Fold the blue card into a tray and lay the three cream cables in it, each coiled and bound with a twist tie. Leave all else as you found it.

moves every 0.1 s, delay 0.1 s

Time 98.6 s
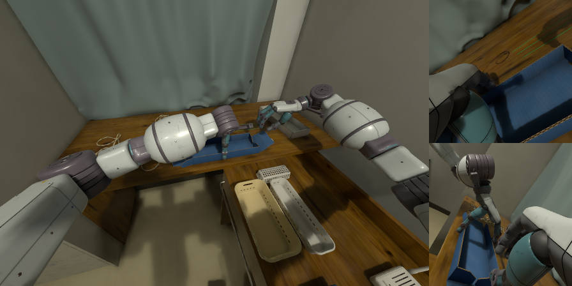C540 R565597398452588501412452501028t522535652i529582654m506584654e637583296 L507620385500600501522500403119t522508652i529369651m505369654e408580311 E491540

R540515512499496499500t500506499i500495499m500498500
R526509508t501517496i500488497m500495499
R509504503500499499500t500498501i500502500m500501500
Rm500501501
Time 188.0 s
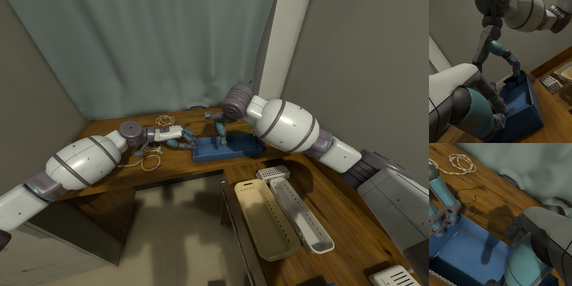C539 R507605386501600497480503598115t524497651i525643644m505621642e613584317 L470615381556581519423559477000t521442650i531429656m506427655e363590273 E491540

Rt498474482i503510492m501524492
Rt500494493m500512495
Rt500498496
Rt500505502i500498502m500500502
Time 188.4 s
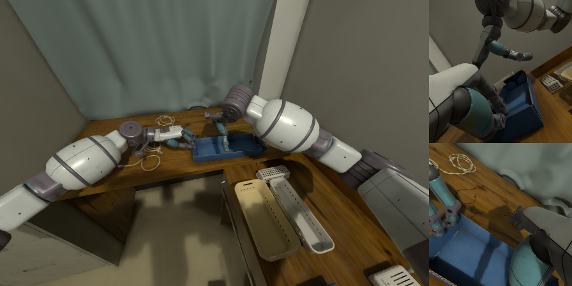C539 R507605386501600497480503598119t522456632i530659631m506659633e613584317 L470615381556581519423559477000t521442650i531429656m506427655e363590273 E491540

R500506504t500507507i500495505m500495505
R500509504t500505504i500495505
R500512503t500503505i500495505m500495505
R501513503t500503500i500498501m500498500
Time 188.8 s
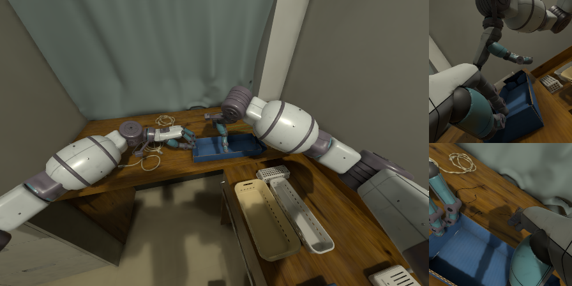C539 R507606386501600497480503598119t522462636i530655635m506655637e613585316 L470615381556581519423559477000t521442650i531429656m506427655e363590273 E491540

R501516503t500510505i500493503m500496501
R500518503t500501501i500498501m500499501
R500521503499500500500t500506503i500495503m500497502e501504497
R500523503t500511506i500491505m500495503
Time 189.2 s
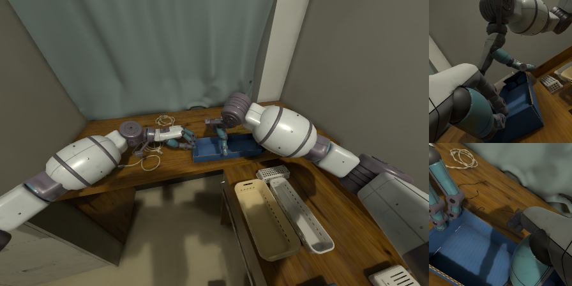C539 R507612386501600497480504598119t522467640i530650638m506652639e613587315 L470615381556581519423559477000t521442650i531429656m506427655e363590273 E491540

R501525503499500500500t500515507i499488505m500493502
R500525503t500494497i500504498m500502500
R500516503499500500500t500487494i500509496
R500508502i501511495
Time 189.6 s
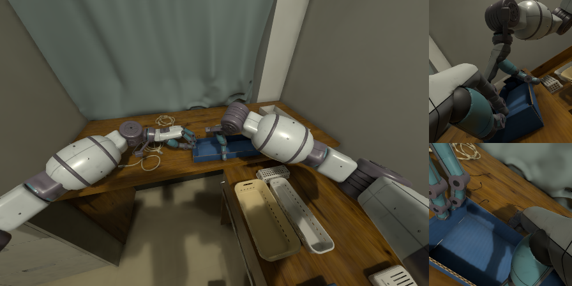C539 R507620386501600496480504598119t522477645i529643641m506647641e613590313 L470615381556581519423559477000t521442650i531429656m506427655e363590273 E491540

Rt500493497i500504499m500502499
hold
Ri500498501
hold
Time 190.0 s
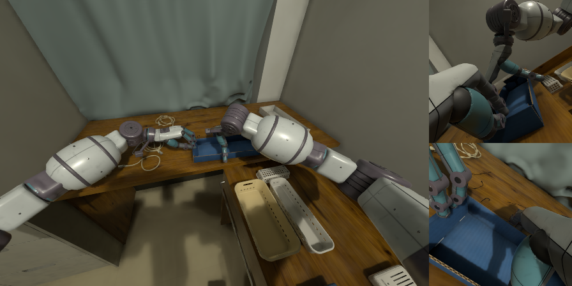C539 R507621386501600495480505598119t522462638i530652638m506652639e613591313 L470615381556581519423559477000t521442650i531429656m506427655e363590273 E491540

R500503504i500499500
Rt500501500
R500503504
hold
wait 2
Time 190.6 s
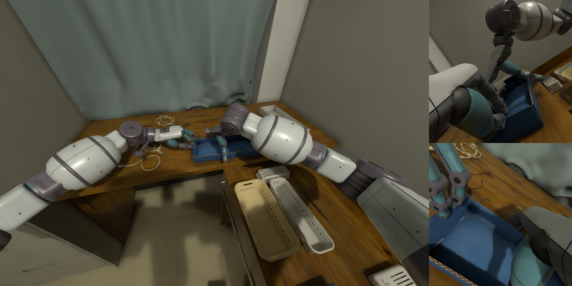C539 R507621387501600495480505598119t522463638i530651638m506652639e613591313 L470615381556581519423559477000t521442650i531429656m506427655e363590273 E491540

Rt500504503i500497503m500497503
Rt500507505i500494506m500493506
Rt500510507i500490508m500490508
R501503504t500510506i500489508m500489508
Ri500498500m500489507
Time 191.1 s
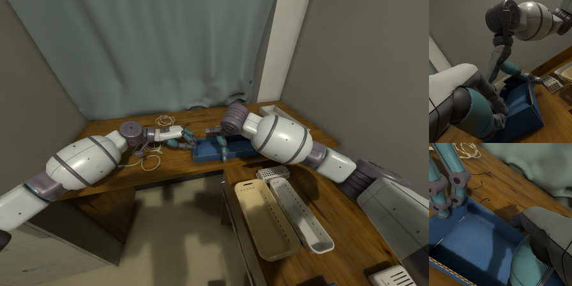C539 R507621387501600496480505598119t521471643i530647644m506644646e613591313 L470615381556581519423559477000t521442650i531429656m506427655e363590273 E491540

Rm500489507
Rt500502501m500488505
R500503502500500500500t500504502m500500499
Rt500507504i500501500m500501498
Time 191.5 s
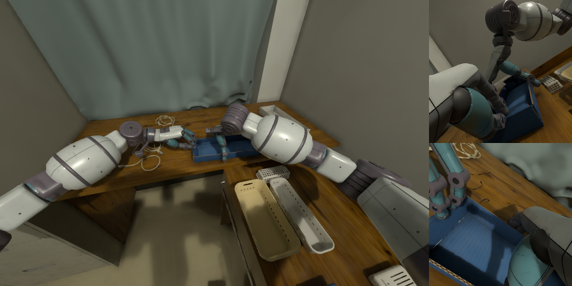C539 R507621387501600496480504598119t521477647i530645643m506636652e613591313 L470615381556581519423559477000t521442649i531429656m506427655e363590273 E491540

R500503502t500508504
Rt500509505
Rt500505501i500495502m500497501
R500503504t501519504i500486505m500491502
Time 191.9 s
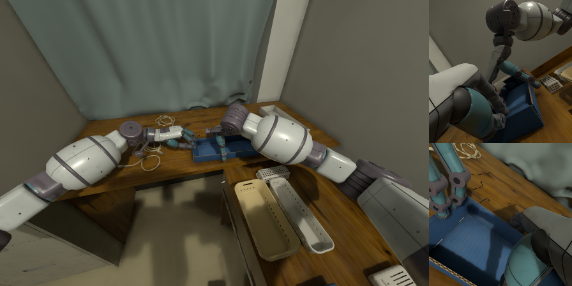C539 R507621387501600496480504598119t521481650i530647643m506638650e613591313 L470615381556581519422559477000t521442649i531429656m506427656e363590273 E491540

R500503505t502534504i499478507m500484502
R500503504501500500500t501537504i499478507m500483502
Rm500485502
Rm500486501
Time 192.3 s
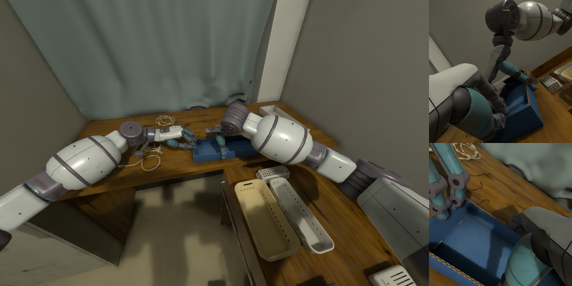C539 R507621387501600496479504598119t521494652i529634647m505633652e613591313 L470615381556581519422559477000t521442649i531429656m506427656e363590273 E491540

Ri500488503
hold
Rm501485502
hold
L504517502
Rt501529502i500487504m500484502 L504515502
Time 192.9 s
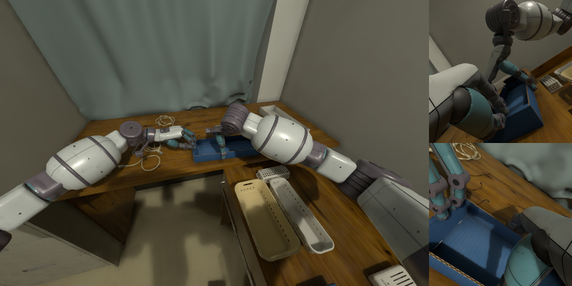C539 R507621387501600497479504598119t521494652i530634648m506633652e613591313 L470615381556581519422559477000t521442649i531429656m506427656e363590273 E491540

L504513502
L504511502t501503502i498509497
L502512501t501505503i499507498
L501513501t501509503i499503498m500503498
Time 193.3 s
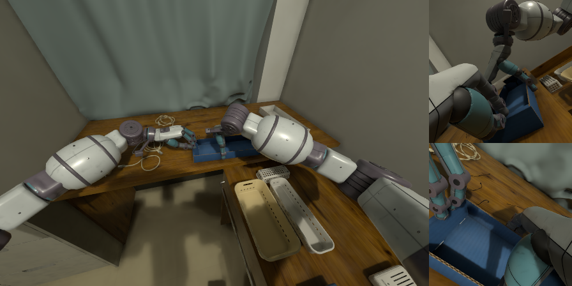C539 R507621387501600497479503598119t521493652i530633648m506632652e613591313 L470615381555581518422558476000t521443650i530430656m506428656e363590273 E491540

L500514501t501514503i500498499m500500499
L500514501t501513504i499501499m500503499
L499514501t501517504i499499499m500501499
L498512500t500507501m500502499
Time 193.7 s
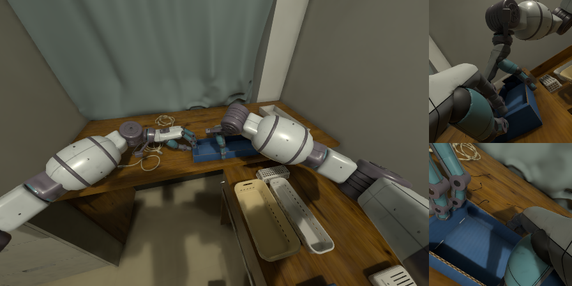C539 R507621387501600497479503598119t521494652i530635648m506634652e613591312 L470616380555581518422558477008t521454653i530426656m506425655e363591272 E491540

L497513500t500506500i500498499m500499499
Ri499486504m500481502 Li500498498m500499498
L498513501
L499514501m500503499
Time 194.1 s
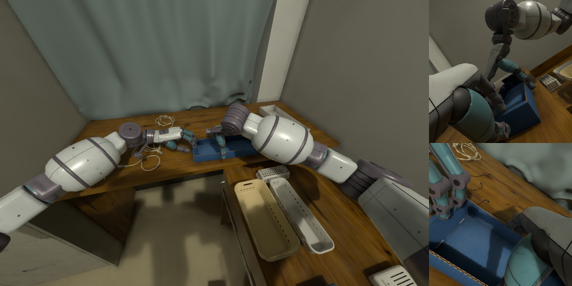C539 R507621387501600497478503598119t521494653i530636647m506635652e613591312 L469617380555581519422558477020t521461654i530420655m505420654e362591271 E491540

L500515501i500503499
L500516501i500505499m501506500
L500518501i500506499m501507500
L501519502m501508500e501500502
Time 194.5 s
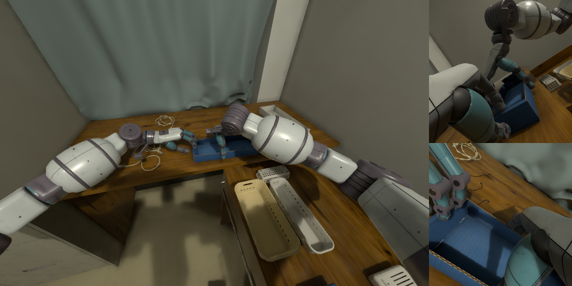C539 R507621387501600497478503598119t521495653i530636647m506635652e613591313 L469617380556581519423559477022t521461653i530419654m505418654e362592271 E491540

L501519501i500508499m500509500
Li500508499m500510500
Li500509499
Li500509499m501511500
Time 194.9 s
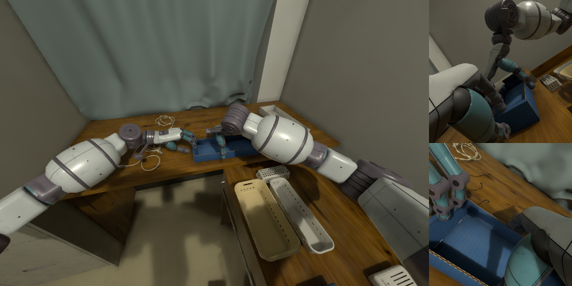C539 R507621387501600497478503598119t521495653i530636647m506635652e613591313 L469617380556580520423560477022t521461654i530419655m506419654e362592271 E491540

Lt500498500i500504499m500504500
Ri499486504m500479502 L501517502497500502500t500495500i500501499m500501500
L501515502497500501500m500500499
L502511502t500496499i500507499m500503500
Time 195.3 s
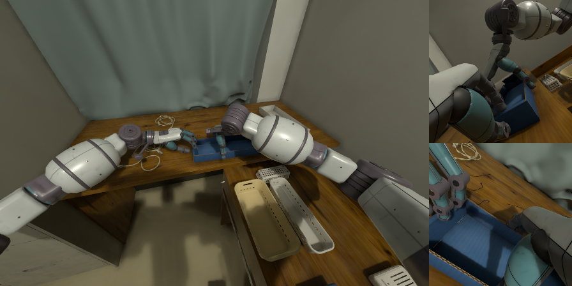C539 R507621387501600497478503598119t521495653i530636647m506635652e613591313 L469617380557580520423560477020t522458654i530418655m506418654e362592271 E491540

L503507502498501500500t500497498i499508499m500505500
L503504502
L502503502498500500500
L501501502499500500500i500505499
